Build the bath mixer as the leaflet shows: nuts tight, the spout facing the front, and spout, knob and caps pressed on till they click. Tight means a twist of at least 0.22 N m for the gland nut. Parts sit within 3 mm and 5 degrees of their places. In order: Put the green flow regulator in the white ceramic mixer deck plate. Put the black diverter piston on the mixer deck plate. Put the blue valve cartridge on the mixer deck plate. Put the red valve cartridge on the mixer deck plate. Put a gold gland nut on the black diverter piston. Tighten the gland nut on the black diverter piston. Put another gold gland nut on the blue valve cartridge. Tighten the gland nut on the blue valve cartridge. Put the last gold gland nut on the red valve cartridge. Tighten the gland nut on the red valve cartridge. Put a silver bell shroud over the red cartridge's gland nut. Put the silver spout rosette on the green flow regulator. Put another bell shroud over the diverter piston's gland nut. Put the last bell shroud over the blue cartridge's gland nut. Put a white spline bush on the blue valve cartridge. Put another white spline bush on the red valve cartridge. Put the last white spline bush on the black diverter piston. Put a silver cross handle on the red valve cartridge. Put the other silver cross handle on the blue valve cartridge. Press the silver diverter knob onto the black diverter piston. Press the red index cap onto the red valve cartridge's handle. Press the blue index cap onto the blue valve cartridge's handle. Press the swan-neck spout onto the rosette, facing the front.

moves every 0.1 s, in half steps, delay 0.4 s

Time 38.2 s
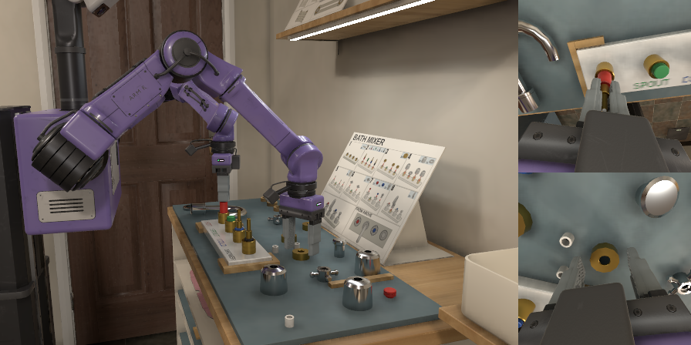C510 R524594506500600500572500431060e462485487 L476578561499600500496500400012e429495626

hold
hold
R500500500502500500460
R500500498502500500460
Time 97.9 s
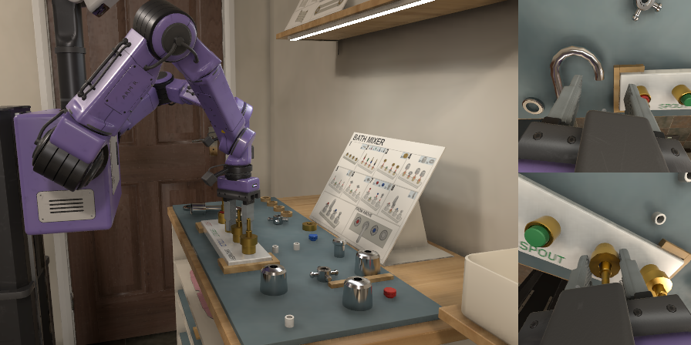C510 R488585520500600501568501426040e456472468 L485572583500600501507501400059e421498634

R500500500498578500500
R500500500498556500500
R500500500498540500500
R498500500498528500500
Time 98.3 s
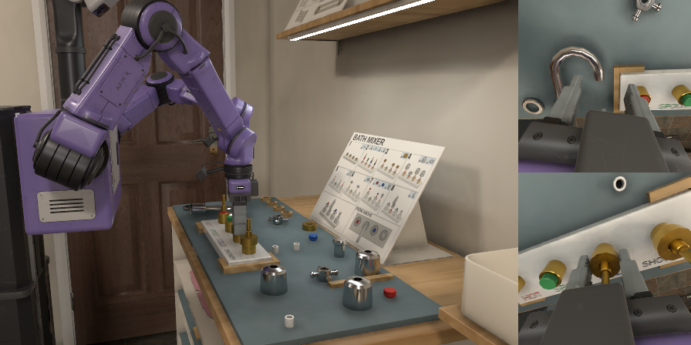C510 R488585520500600500490500401040e449469477 L485572583500600500507501400059e421498634

R500500500500518500500
R500500500500510500500
hold
hold
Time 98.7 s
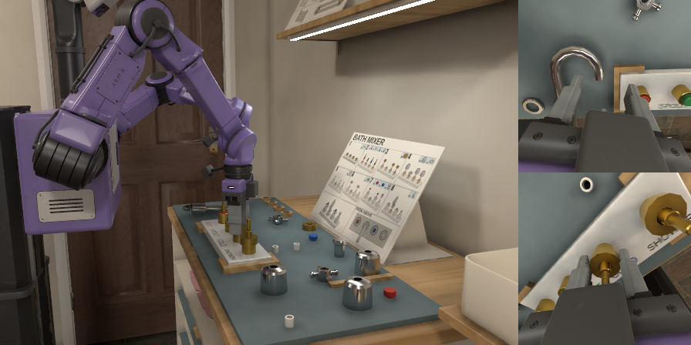C510 R488585520500600500465500406040e446469481 L485572583500600500507500400059e421498634

hold
hold
hold
hold
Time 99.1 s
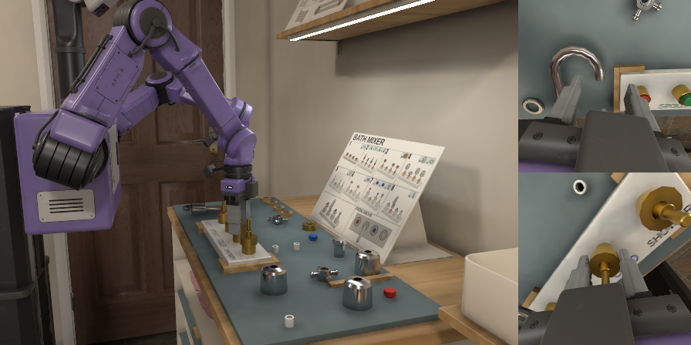C510 R488585520500600500460500408040e445469482 L485572583500600500507500400059e421498634

hold
R500502500500506500500
R500502500500510500500
R500502500500514500500
R500502500500514500500
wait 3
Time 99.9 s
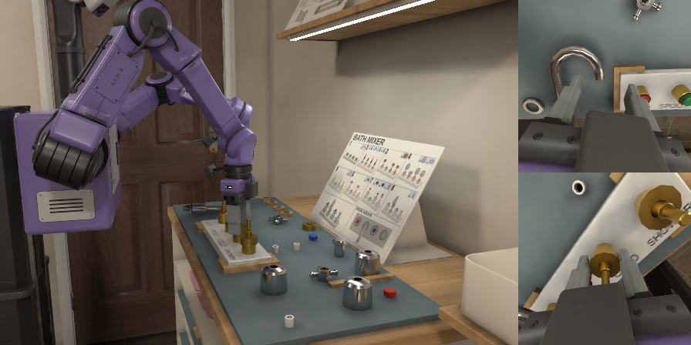C510 R488585520500600500457500409040e445469482 L485571583500600500507500400059e421498634

R500500500500504500511 L513502494
L531506486
L565512472
R500498498 L596520458
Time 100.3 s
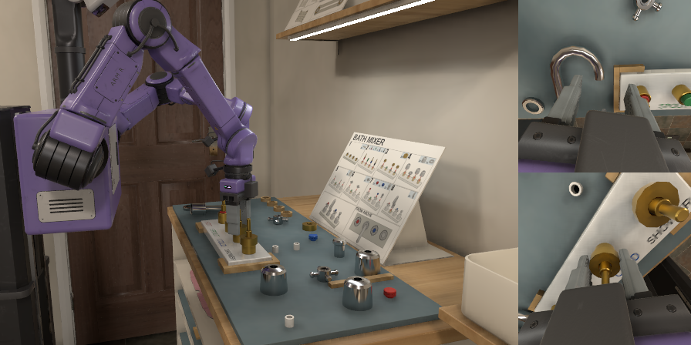C510 R488585520500600500455500411040e445469483 L485572583500600500507500400059e421498634

R500488498 L627528444e604528417
R502470498 L647536435e614544398
R509438494500498500500 L656542431e615562384
R523410488500492500500 L656548431e606574368
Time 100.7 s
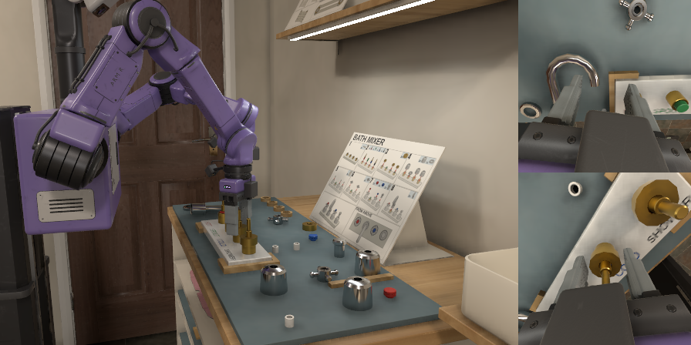C510 R487585521500600500453500412051e444469483 L493573580499600501507501400059e428498629

R555398470500482500500 L645554435e590586363
R587404450500472500521 L625560443e571594365
R621430432500462500500 L590556457
R640460422500454500500e579530430 L558550473
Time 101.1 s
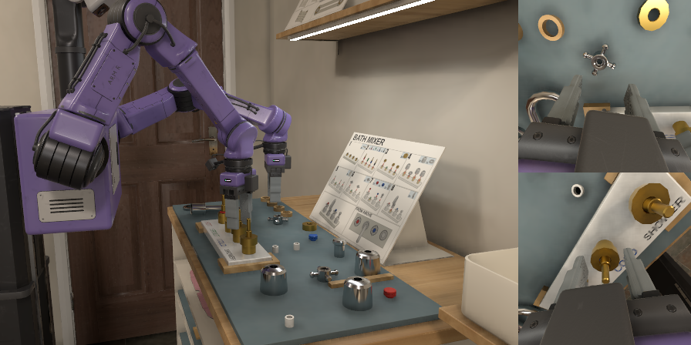C510 R489575519500600500455500411051e441466479 L520580568498600501507501400059e447506611

R649490415500452500500e594548435 L529532489
R652508414498450500500e599560442
R652524412498452500500
R650536413498452498500 L500500500
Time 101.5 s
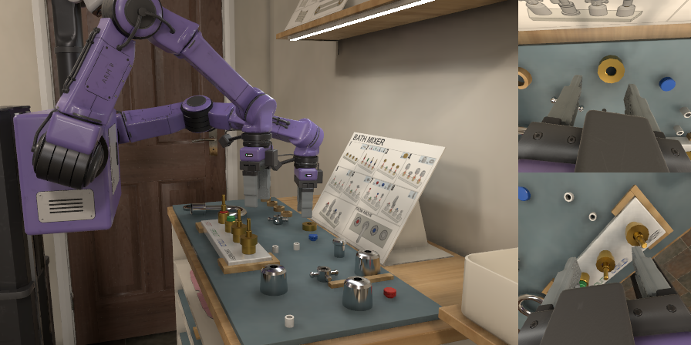C510 R508564509500600500475500403072e447466468 L534589561499600500507500400059e457520591

R647550415498452498500
R645558418498454498500
R628564428500458498500
R610566438500464498500
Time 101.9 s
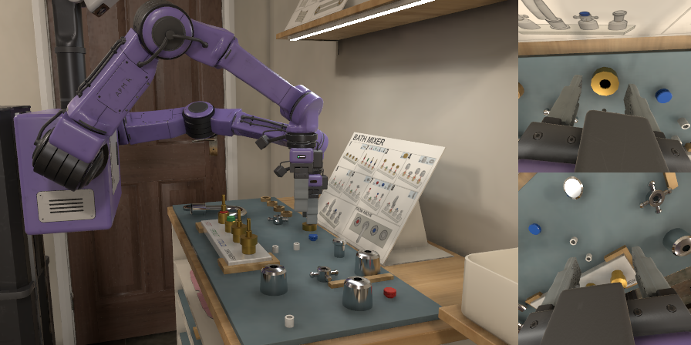C510 R529566497499600500498500400072e463477459 L535590561500600500507500400059e457521590

R576560456500474498500
R548548473498484498500
R523530488
hold
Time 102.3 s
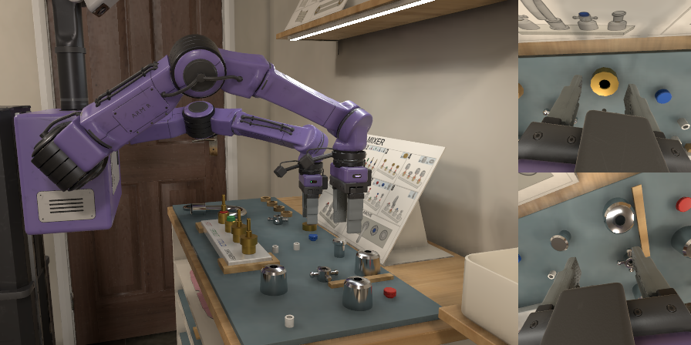C510 R551576485499600500523500403072e477494457 L535590561500600501507501400059e457521590

R504504501
hold
hold
R500500500
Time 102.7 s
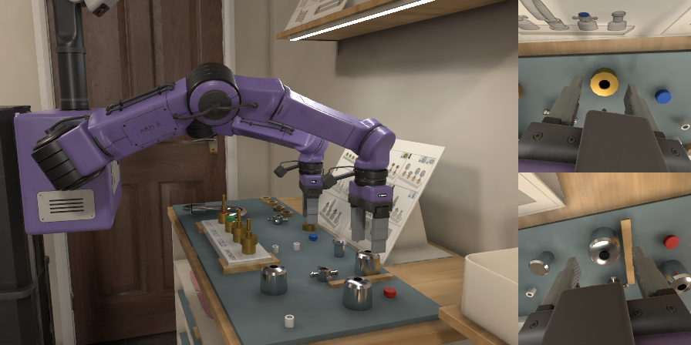C510 R557582482500600500529500404072e480502458 L535590561500600500507501400059e457521590

L500502500
L500508500
L500516500500498500500
L500526500500496500500
L500530500
L500526500
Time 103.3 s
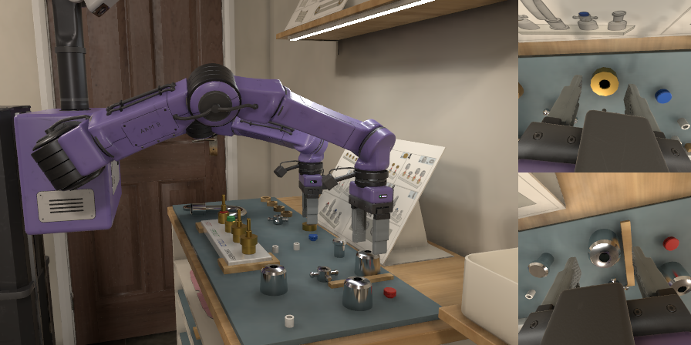C510 R557582482500600500529500404072e480502458 L535590561500600500507500400059e457522589

L500518500
hold
hold
hold
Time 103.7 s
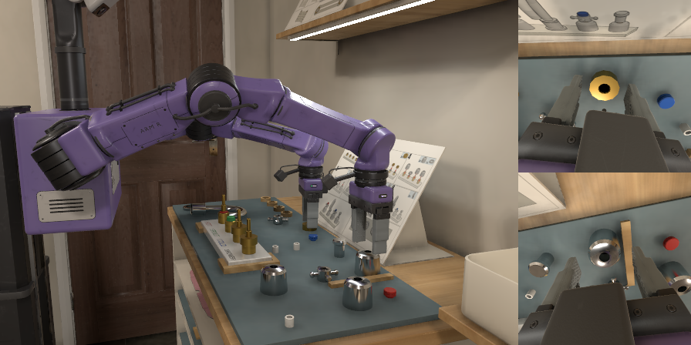C510 R557582482500600500529500404072e480502458 L535594561500600500509501400059e458524589

L500500500500500500460
L500500500500500500460
L500500500500500500460
L498500500500500500490
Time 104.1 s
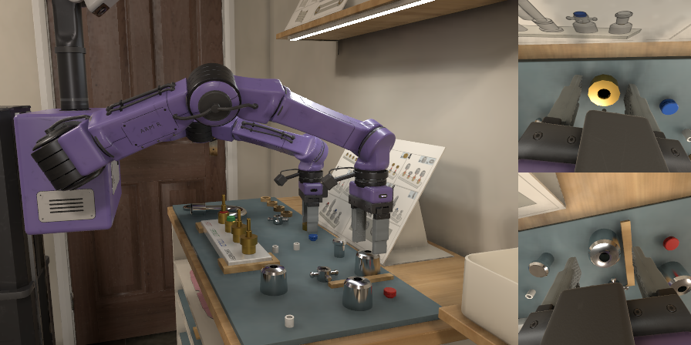C510 R557582482500600500529500404072e480502458 L535596561500600500509500400059e458524589

L498500500500500500490
L500500500498500500490
L500500500
hold
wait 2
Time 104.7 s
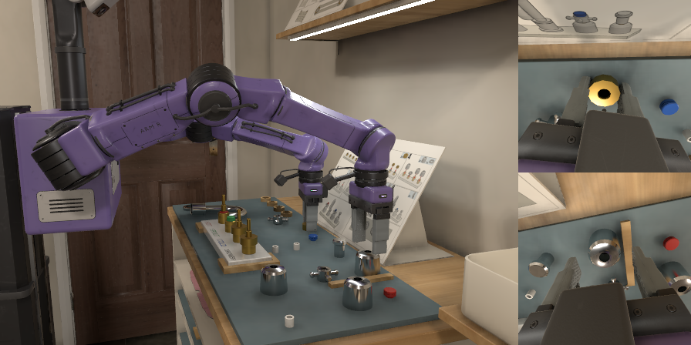C510 R557582482500600500529500404072e480502458 L535596561500600500509500400040e458524589

hold
L500490500
L496476499500498500500
L482452500500492500500
L459432500500486500500e480434551
L427418500500476500500e465410575
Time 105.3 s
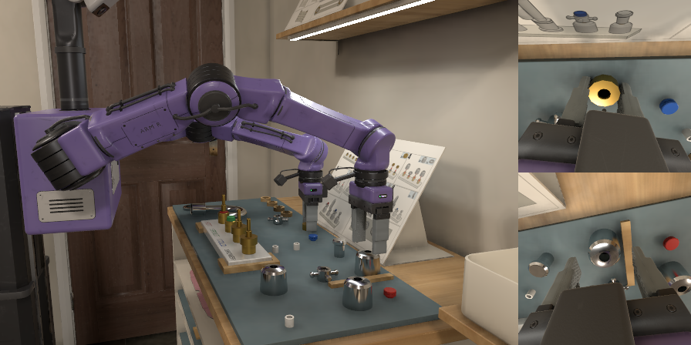C510 R557582482500600500529500404072e480502458 L535596561500600500509500400040e458524589

L398412500500466500500e448396588
L376416500500458502500e434390585
L361422501500452502500e426392577
L353432500499450504500e418400565
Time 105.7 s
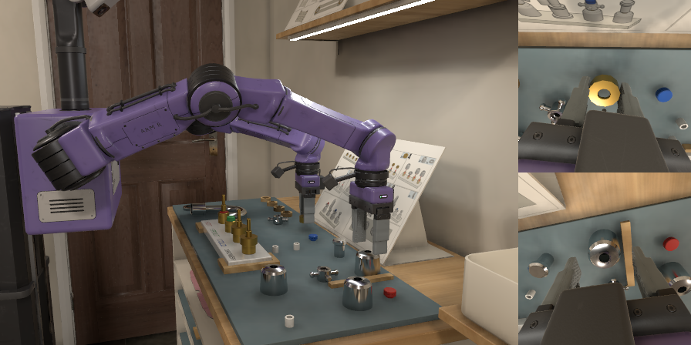C510 R557582482500600500529500404072e480502458 L528585561501600500518500402040e455515596

L351440499499448504500e413408556
L349450499499448504500e409418547
L351458501502448502500e408426541
L364474500502454502500
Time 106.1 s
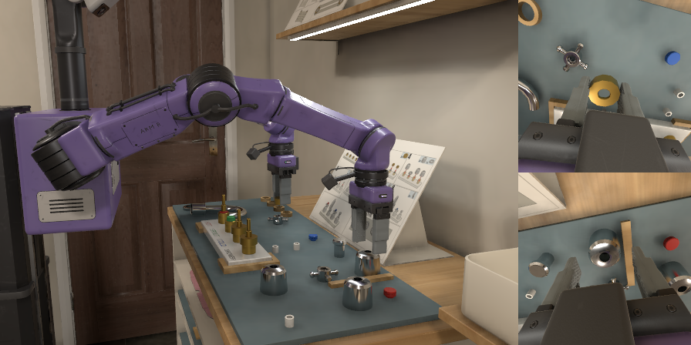C510 R557582482500600500529500404072e481502458 L507573561501600500542499409040e444497609

L384488499502460502500
L418504500499472504500
L449514500500482502500
L476514499
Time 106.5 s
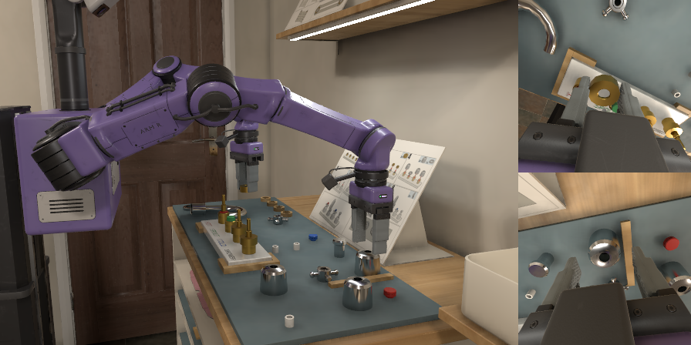C510 R557582482500600500529500404072e481503458 L486567561501600500563499422040e429485616

hold
L498502500500498500500
hold
hold
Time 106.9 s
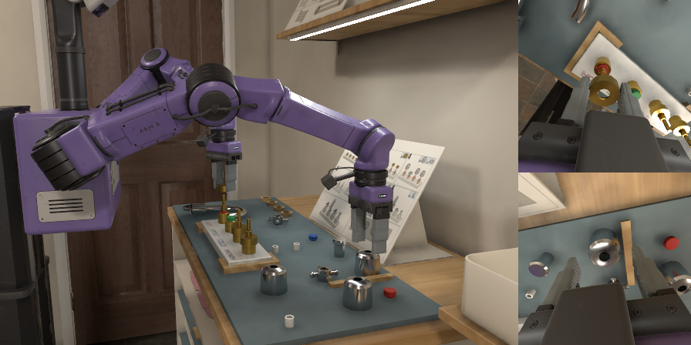C510 R557582482500600500529500404072e480502458 L475569561500600500573500431040e423481618

L500504502
L502512502
L502526502e513514505
L500538500
L500548500
L500550500
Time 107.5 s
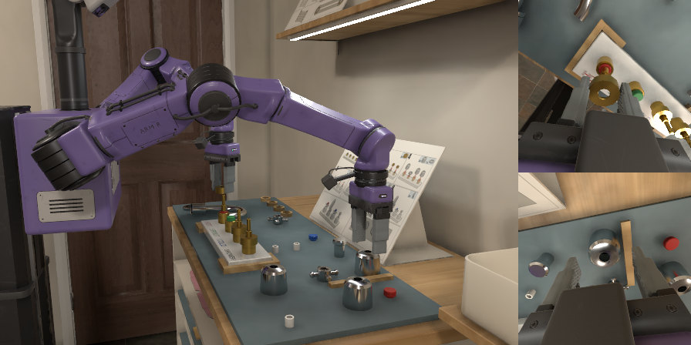C510 R557582482500600500529500404072e480502458 L475569561500600500573500432040e423481618

L500544500
L498536500
L498528500
L498526500
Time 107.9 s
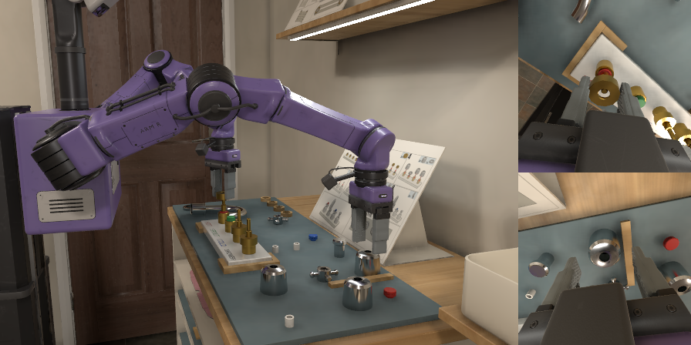C510 R557582482500600500529500404072e480502458 L476575561500600500573500432040e427484618

L500522500e512514502
L500518500500504500500e509514506
L500512500500526500500
L500506500500554500500
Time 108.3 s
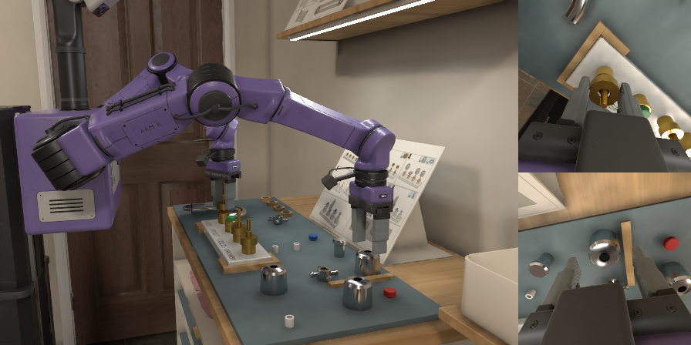C510 R557582482500600500529500404072e480502458 L475582561500600500573500432040e429485617

L500502500500590500500e506536530
L500502500500618500500
L500502500498638500500e508556540
L500502500500646500500
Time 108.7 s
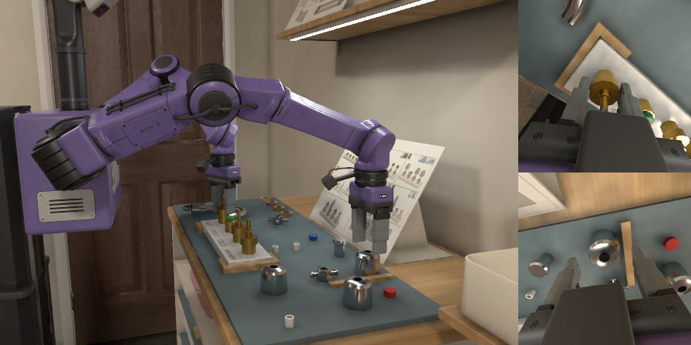C510 R557582482500600500529500404072e480502458 L475584561500600500569500427040e430487618

L500502500500648500500e509560536
L500502500500648500500
L500502502500648502500e506558532
L500502502500650500500
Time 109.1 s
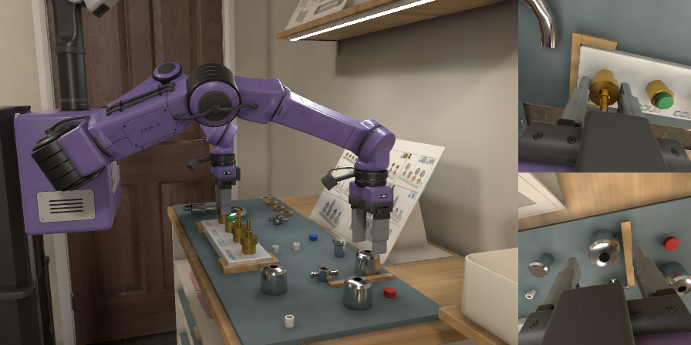C510 R557582482500600500529500404072e480502458 L475584561500600500512500401040e431495624

L500502502500650500500e506554522
L500502502500650500500
L500502502500648500500e505550517
L500502502500648500500
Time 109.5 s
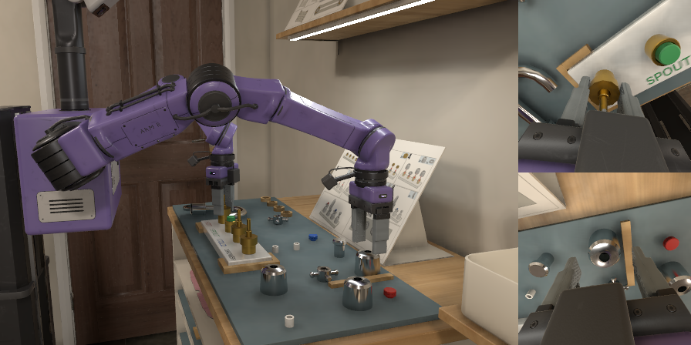C510 R557582482500600500529500404072e480502458 L475584561500600500435500424040e432504629

L500502502500648500500e504550513
L500502502500650500500
L502502502500650500500e505548507
L502502502500650500500
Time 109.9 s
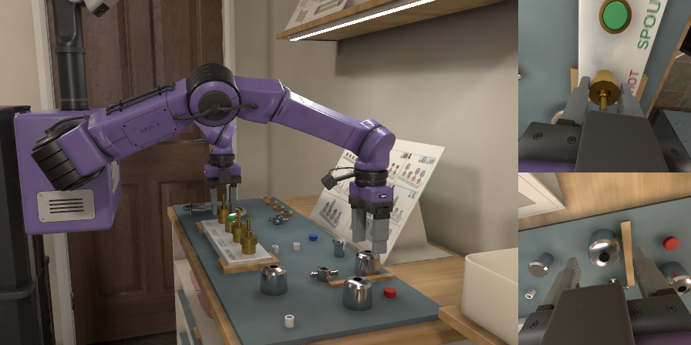C510 R557582482500600500529500404072e480502458 L475584561500600500400500506040e433511631

L502502502500648500500e503546507
L502502502500648500500
L502502502500648500500e501546506
L502502500500648500500
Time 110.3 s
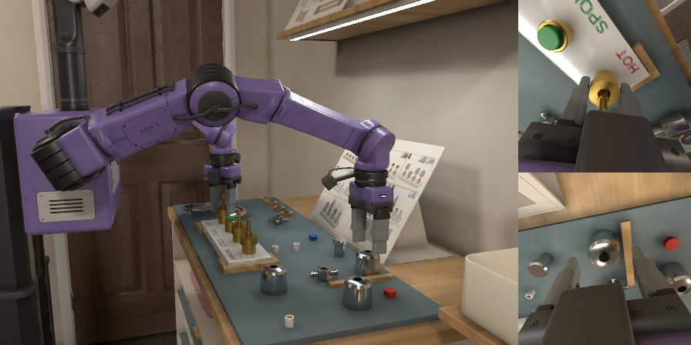C510 R557582482500600500529500404072e480502458 L475584561500600500430500571040e433518633

L502502500500648500500e504546501
L502502500500648500500
L502502500500648500500
L502502500500640500500e500542500
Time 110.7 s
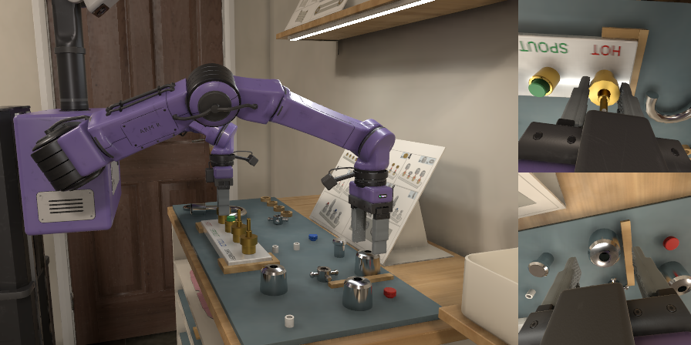C510 R557582482500600500529500404072e480502458 L475584561500600500515500599040e434525634

L502502500500602500500
L502502500500558500500
hold
hold
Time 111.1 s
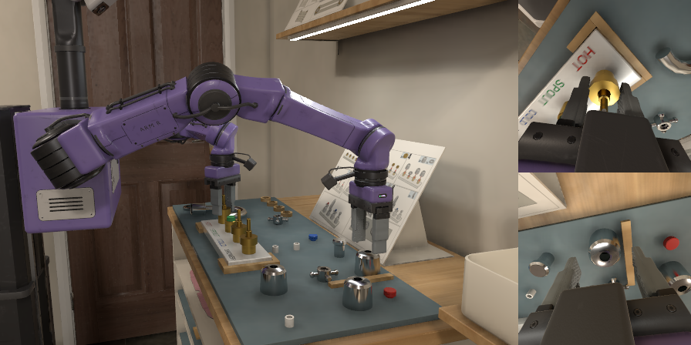C510 R557582482500600500529500404072e481502458 L475584561500600500582500557040e434531634

hold
hold
L500500500
hold
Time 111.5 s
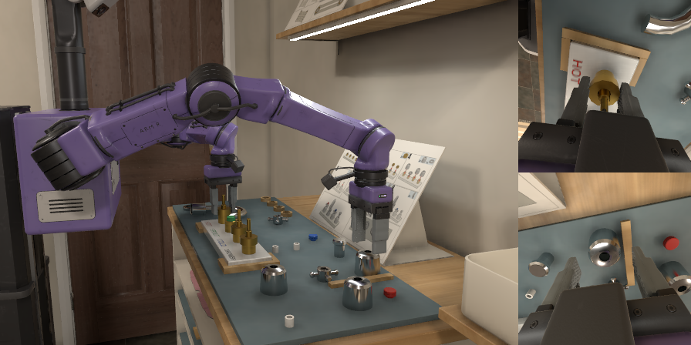C510 R557582482500600500529500404072e480502458 L475584561500600500594500534040e434534634

hold
hold
hold
hold
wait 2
